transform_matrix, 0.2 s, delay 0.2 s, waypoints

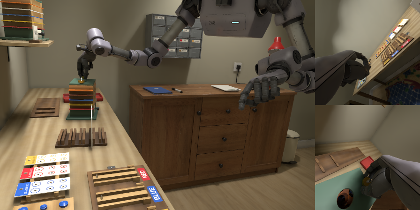R 503 -536 191, 0 0 -100, -6 -100 0, 26, tips 14 26 124, 22 66 125, 5 68 126, -11 40 66, -27 37 60. L 472 387 220, 43 30 -85, -90 25 -36, 0, tips 32 -78 94, 26 -110 121, 5 -40 64, -11 -38 59, -27 -36 54. Base. Camera 1122 654 396, -68 -69 -26, -72 69 5
right matrix: 0.998 -0.062 0.002 0.503 -0.062 -0.998 0.003 -0.536 0.002 -0.003 -1.000 0.191; gripper: 0.026; thumb: 0.014 0.026 0.124; index: 0.022 0.066 0.125; middle: 0.005 0.068 0.126; ring: -0.011 0.040 0.066; little: -0.027 0.037 0.060
left matrix: -0.110 -0.898 0.427 0.472 -0.920 0.254 0.299 0.387 -0.377 -0.360 -0.854 0.220; gripper: 0.000; thumb: 0.032 -0.078 0.094; index: 0.026 -0.110 0.121; middle: 0.005 -0.040 0.064; ring: -0.011 -0.038 0.059; little: -0.027 -0.036 0.054
base: 0.000 0.000 0.000

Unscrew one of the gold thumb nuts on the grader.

right matrix: 0.965 0.262 -0.001 0.501 0.262 -0.965 -0.002 -0.535 -0.001 0.002 -1.000 0.189; gripper: 0.005; thumb: 0.017 0.045 0.119; index: 0.021 0.059 0.123; middle: 0.005 0.058 0.122; ring: -0.011 0.040 0.063; little: -0.027 0.037 0.058
left matrix: -0.111 -0.898 0.426 0.472 -0.920 0.255 0.298 0.388 -0.376 -0.359 -0.854 0.219; index: 0.027 -0.110 0.121; middle: 0.005 -0.040 0.065
